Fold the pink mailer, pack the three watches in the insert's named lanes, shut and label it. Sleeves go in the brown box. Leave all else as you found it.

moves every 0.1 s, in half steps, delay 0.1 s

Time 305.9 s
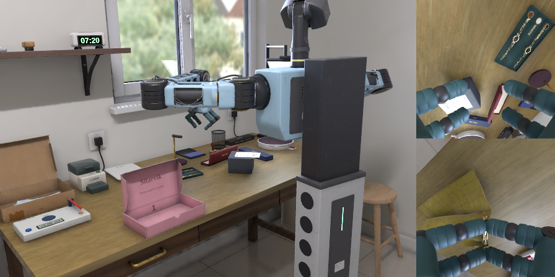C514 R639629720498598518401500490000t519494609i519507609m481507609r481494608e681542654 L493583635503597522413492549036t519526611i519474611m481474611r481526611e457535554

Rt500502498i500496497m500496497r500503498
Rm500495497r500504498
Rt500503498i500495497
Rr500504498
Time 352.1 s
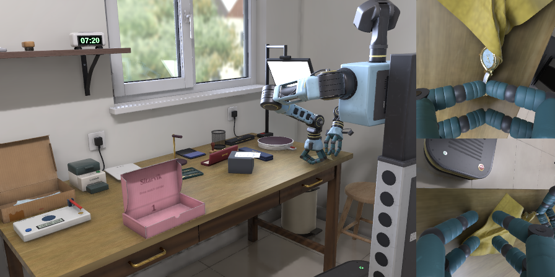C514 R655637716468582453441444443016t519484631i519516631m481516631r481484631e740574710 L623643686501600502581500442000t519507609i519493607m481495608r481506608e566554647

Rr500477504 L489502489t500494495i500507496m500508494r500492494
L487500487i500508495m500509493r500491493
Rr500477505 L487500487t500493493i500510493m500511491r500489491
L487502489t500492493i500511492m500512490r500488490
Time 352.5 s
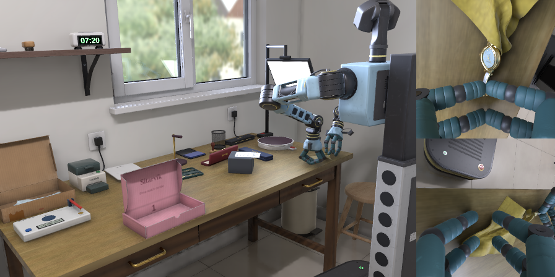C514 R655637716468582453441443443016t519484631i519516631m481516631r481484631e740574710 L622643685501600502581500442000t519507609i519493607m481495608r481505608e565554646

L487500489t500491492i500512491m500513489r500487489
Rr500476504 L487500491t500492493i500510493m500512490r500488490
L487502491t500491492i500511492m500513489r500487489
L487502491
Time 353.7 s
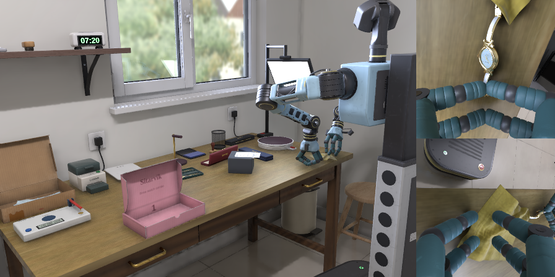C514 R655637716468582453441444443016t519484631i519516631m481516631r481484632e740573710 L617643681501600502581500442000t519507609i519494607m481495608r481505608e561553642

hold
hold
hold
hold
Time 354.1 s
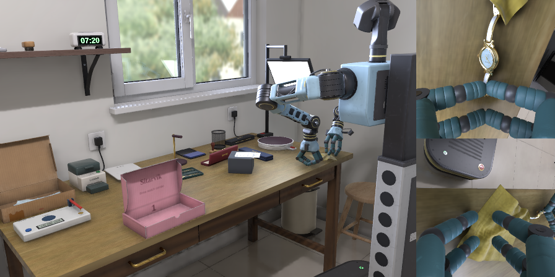C514 R655637716468582453441444443016t519484631i519516631m481516631r481484631e740573710 L617643681501600502581500442000t519507609i519494607m481495608r481505608e561553642

hold
hold
Rr500476502 L494502495
L491502493
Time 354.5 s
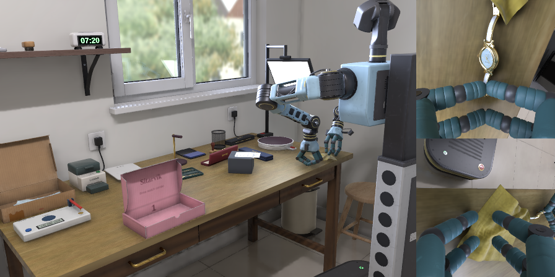C514 R655637716468582453441444443016t519484631i519516631m481516631r481484631e740573710 L617643681501600502581500442000t519507609i519494607m481495608r481505608e561553642

L487502489t500490491i500511493
L485502487
L485502487
Rr500477504 L485502487
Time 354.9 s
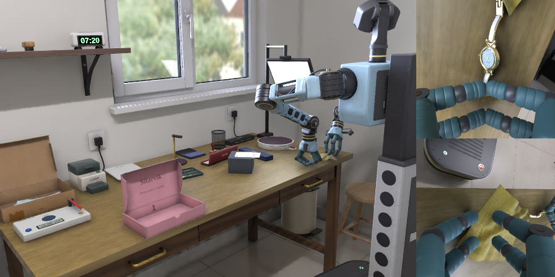C514 R655637716468582453441444443016t519484631i519516631m481516631r481483630e740574710 L615643679501600502581500442000t519507609i519494607m481495608r481505608e560552640

L485502489
L485502489
Rr500478504 L485502487
L485502487
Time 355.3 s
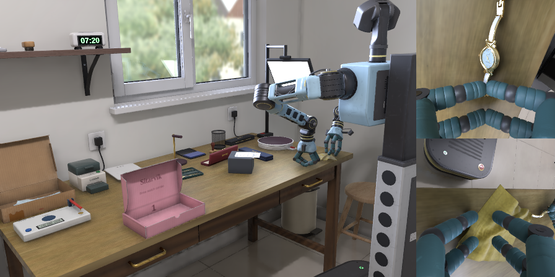C514 R655637716468582453441444443016t519484631i519516631m481516631r481483630e740574710 L613643678501600502581500442000t519507609i519494607m481495608r481505608e558552638

L481502484
Rr500478505 L475502484
L472502481
Rr500478505 L470502481
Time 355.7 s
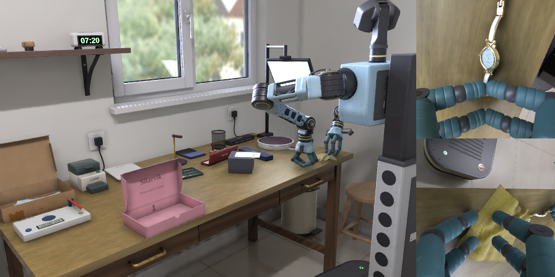C514 R655637716468582453441444443016t519484631i519516631m481516631r481483631e740574710 L610643675501600502581500442000t519507609i519494607m481495608r481505608e556551636

L470502481
Rr500478504 L470502481
L472502481
L472502481
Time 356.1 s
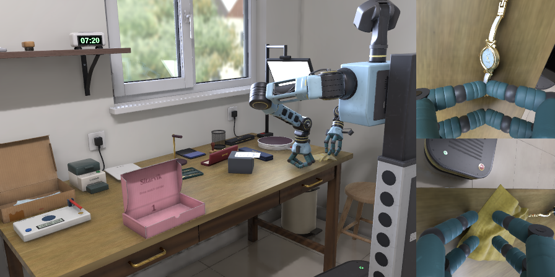C514 R655637716468582453441444443016t519484631i519516631m481516631r481484632e740573710 L605643673501600502581500442000t519507609i519494607m481495608r481505608e553550631

L472502481
Rr500479504 L471502483
L479502488
hold
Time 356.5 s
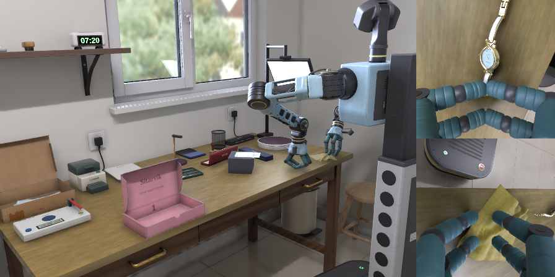C514 R655637716468582453441444443016t519484631i519516631m481516631r481484632e740573710 L600643670501600502581500442000t519507609i519494607m481495608r481505608e550549626

L494502495
hold
Rr500479503
Lt500490490i500510494
hold
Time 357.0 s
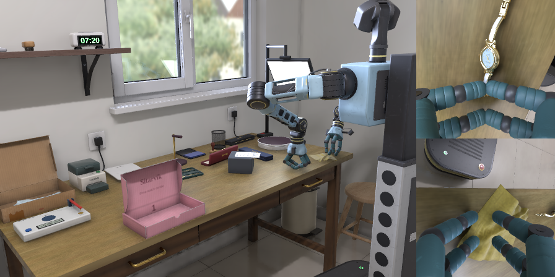C514 R655637716468582453440444443016t519484631i519516631m481516631r481484632e740573710 L600643669501600502581500442000t519507609i519494607m481495608r481505608e550548626

hold
R500496496 Lt500494495i500505497m500507495r500493495
R500484496 Lt500500501i500499500m500499500r500501500
R502468498 Lt500502500i500498500m500498500r500502500
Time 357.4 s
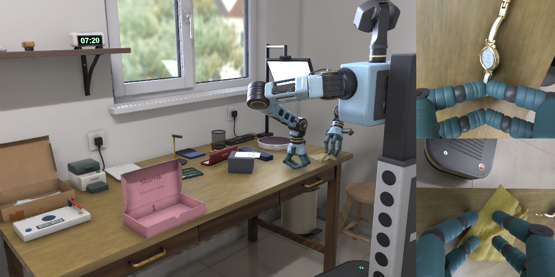C514 R655636716468582453441444443016t519484631i519516631m481516631r481483632e740573710 L600643669501600502581500442000t519507608i519494607m481495608r481505608e550548626

R504458500r500484502 Lt500505500i500496500m500496500r500504500
R506450501r500491501 Lt500512500i500489501m500490500r500510500
R508446501r500509498 L502496498t500515500i500484501m500487500r500513500
R510444501r500517497 L500480498t500510500i500489501
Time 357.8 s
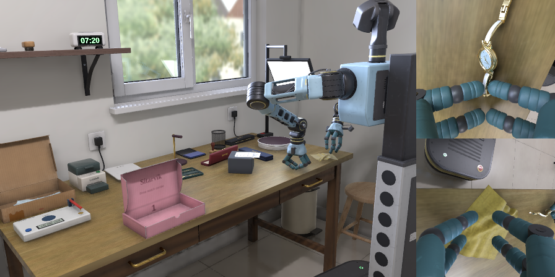C514 R655630716468582453440444443016t519484631i519516631m481516631r481465635e742570711 L600644669501600502581500442011t519514609i519487608m481488609r481512609e550549626

R510446503r500517497 L502464500t500504500i500495501m500493500r500507500
R510450505r500511498 L509448507500502500500
R510454503 L523440514500506500500
R510464503r500503499 L538444526498512500500e515472537
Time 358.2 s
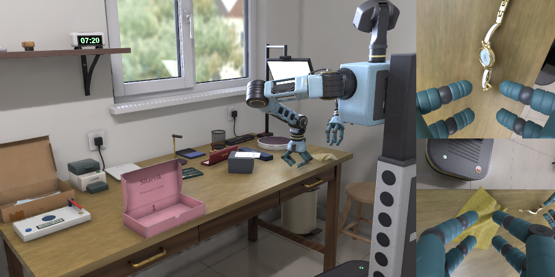C514 R657622717468582453440444443016t519484631i519516631m481516631r481481632e744568712 L600639670501600502581500442026t519521609i519479609m481480609r481520609e549546625

R508472501 L549456533498520502500
R506482501 L559472539498524502500
L562484542500528502500
L560494542500528500500
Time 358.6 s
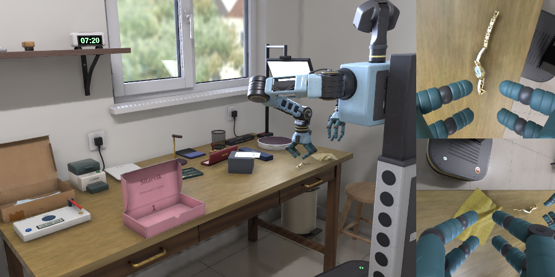C514 R658617717468582453440444443016t519484631i519516631m481516631r481484631e745566712 L607631675501600501576500435026t519521609i519479609m481479609r481521609e552543632

L557500537500528500500
L547504530498528500500
L536504523500526500500
L523502512500520500500
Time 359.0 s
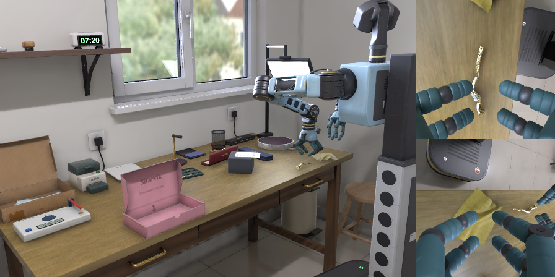C514 R658617718468582452440444443016t519484631i519516631m481516631r481484631e745566712 L617631682500600499563500422026t519521609i519479609m481479609r481521609e560544643

hold
hold
hold
hold
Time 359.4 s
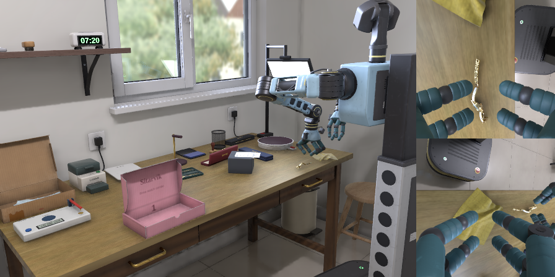C514 R658617718468582452440444443016t519484631i519516631m481516631r481484631e745566712 L619631683500600499557500418026t519521609i519479609m481479609r481521609e562544644

R492500497514476501500t500489499i500512500m500512500r500488500
R486502497528450503500t500478499i500522500m500522500r500478500
R478506494538432501500t500480500
R476510494542424500500t500488500
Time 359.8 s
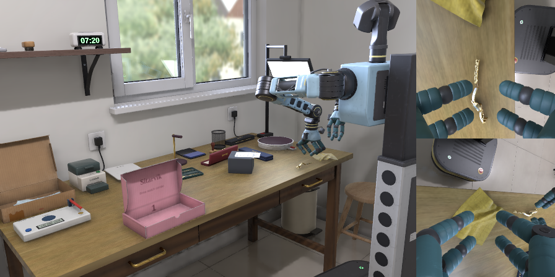C514 R658617717473585454447447434034t519474631i519524631m481524631r481475631e743566713 L619631683500600500557500418026t519521609i519479609m481479609r481521609e562544644

R477516492544422500500
R477518492544422500500
R479518492544422500500
R479518492544422500500
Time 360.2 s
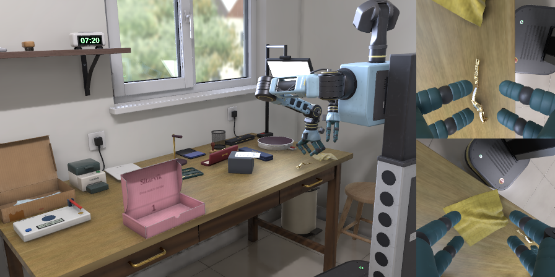C514 R654620717491595470487469406059t519462631i519537631m481537631r481462631e732568717 L619631683500600500557500418026t519521609i519479609m481479609r481521609e562544644

R481520490544422500500
R481520488542422502500
R483522488534420503500
R485522491524418502500
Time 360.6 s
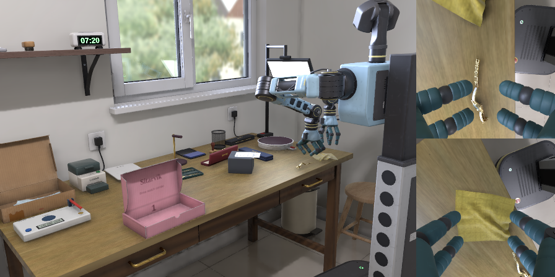C514 R651623717499599489525490404059t519462631i519537631m481537631r481462631e728568718 L619631683500600500557500418026t519521609i519479609m481479609r481521609e562544644

R487524491514414501500
R489524491506412501500
R489524489502412502500
R491526489500412502500
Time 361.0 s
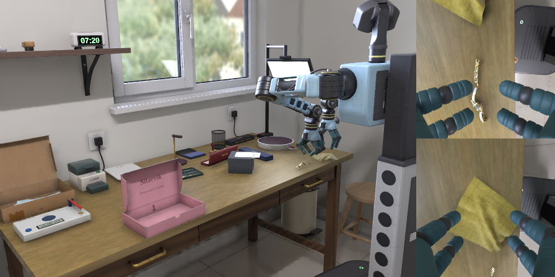C514 R649627716501600500567499426059t519462631i519537631m481537631r481462631e725568719 L619631683500600500557500418026t519521609i519479609m481479609r481521609e562544644

R493526489500412502500
R493526489500410500500
R493524491500410500500
R493524489500414500500
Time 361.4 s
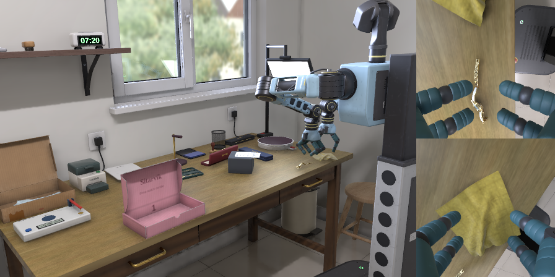C514 R647632714500600500596500473059t519462631i519537631m481537631r481462631e722568719 L619631683500600500557500418026t519521609i519479609m481479609r481521609e562544644

R495524489500434502500
R495522491502456502500
R497518492
R497512494500490500500
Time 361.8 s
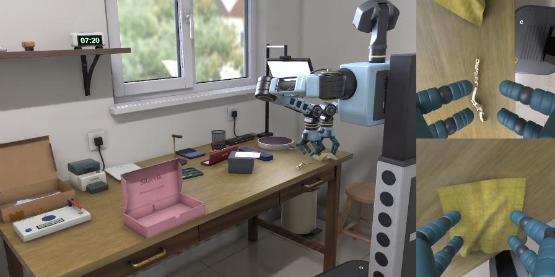C514 R646636713500600500600500508059t519462631i519537631m481537631r481462631e721568719 L619631683500600500557500418026t519521609i519479609m481479609r481521609e562544644

R498508496
hold
hold
hold
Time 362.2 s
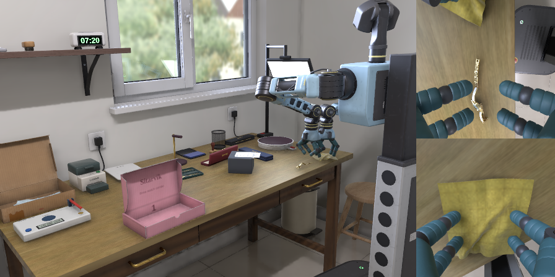C514 R646637712500600500599500511059t519462631i519537631m481537631r481462631e721569719 L619631683500600500557500418026t519521609i519479609m481479609r481521609e562544644

hold
R500502498
R500506498
R500510498
R500512498
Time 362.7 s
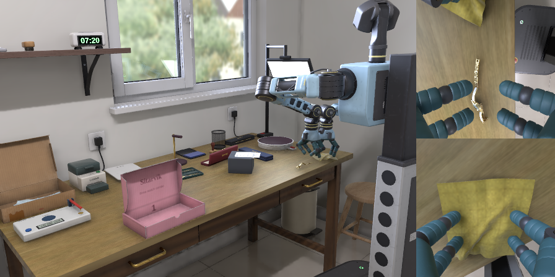C514 R646638712500600500599500511059t519462631i519537631m481537631r481462631e720569719 L619631683500600500557500418026t519521609i519479609m481479609r481521609e562544644

R500512498
R500512498
R500498498
Rt500499500
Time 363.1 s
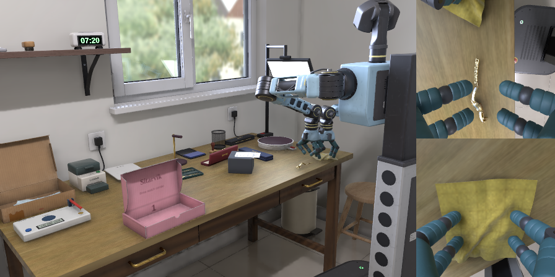C514 R646639712500600500599500511059t518463631i519538631m481538631r481462631e720569719 L619631683500600500557500418026t519521609i519479609m481479609r481521609e562544644

hold
hold
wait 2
R502500500500504500500
R506502505500516500500
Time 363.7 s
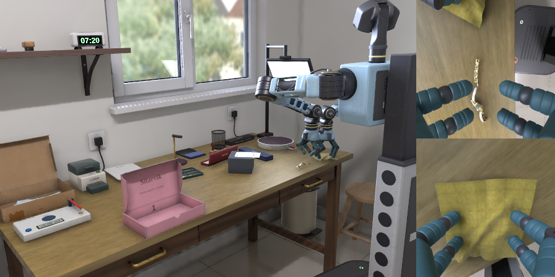C514 R646639712500600500599500511060t519462631i519538631m481538631r481462631e720569719 L619631683500600500557500418026t519521609i519479609m481479609r481521609e562544644

R507502511500530500500
R511502515502538500500
R510504517502542500500
R510502517500544500500
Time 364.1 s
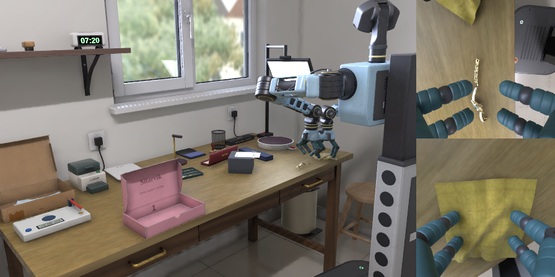C514 R647639714500600500600500498060t518462631i519538631m481538631r481462631e721569719 L619631683500600500557500418026t519521609i519479609m481479609r481521609e562544644

R510502517500546500500t500501500
R510502517500544500500
R512502517500544500500
R510502517500544500500i500501501
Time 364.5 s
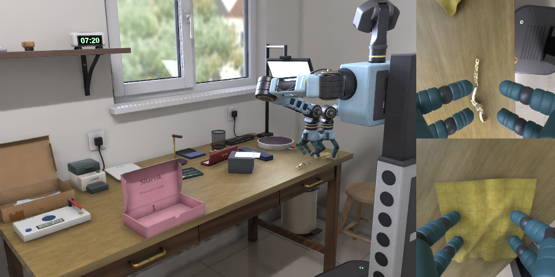C514 R648639717500600500597500474060t518462631i519538631m481538631r481462631e723570718 L619631683500600500557500418026t519521609i519479609m481479609r481521609e562544644

R510502517500544500500
R510502517500546500500
R512502517500546500500t500500501m500501501
R512502517500544500500
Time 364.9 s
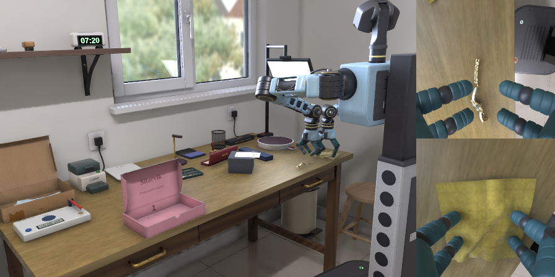C514 R650639720500600500587500451059t518462631i519538631m481538631r481462631e725570717 L619631683500600500557500418026t519521609i519479609m481479609r481521609e562544644

R512502517502544500500m500500501
R512502517500544500500m500499500
R510502517500544500500t500500499
R510502517500544500500m500498499
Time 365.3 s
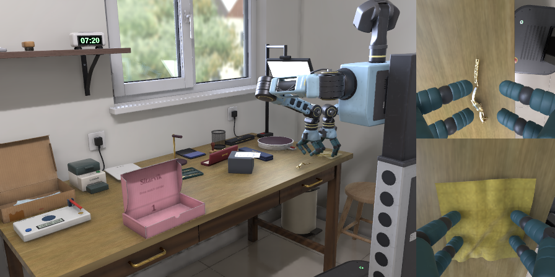C514 R651639723500600500573500431060t518462632i519538632m481539632r481462631e727571717 L619631683500600500557500418026t519521609i519479609m481479609r481521609e562544644

R511502515500540500500
R507502511500528500500
R504502504502516500500i500500499
Rm500501500
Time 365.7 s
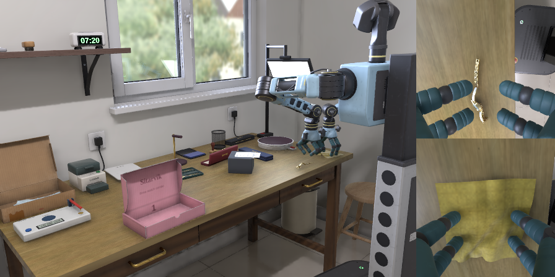C514 R653639725500600500555500416061t518462631i519539632m481537631r481462631e728571716 L619631683500600500557500418026t519521609i519479609m481479609r481521609e562544644

Ri500499499
Ri500499500
R500498498t500503500i500497500m500498500r500502500
R500494498t500512500i500488500m500488500r500512500
R500488500
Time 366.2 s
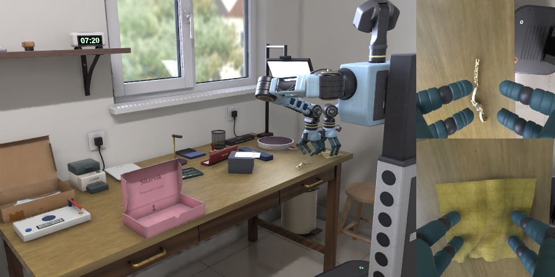C514 R653639725500600500553500415059t518462631i519538631m481538631r481462631e728571716 L619631683500600500557500418026t519521609i519479609m481479609r481521609e562544644

R500482502500502500500t500512500i500488500m500488500r500512500
R497476506t500511500i500488500m500488500r500512500
R493478511t500502500i500497500m500497500r500504500
R488482517t500513496i500480494m500480493r500521493
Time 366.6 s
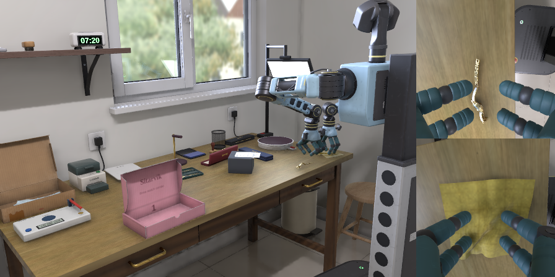C514 R653637726500600500553501415032t518477631i519525631m481525631r481475631e728570717 L619631683500600500557500418026t519521609i519479609m481479609r481521609e562544644

R486488521500502500500t500503500i500496500m500496500r500504500
R484492525t500510497i500486495m500486495r500515495
R484498525500502500500t500497502i500504503m500505503r500495503
R486504523500502500500i500504502m500504502
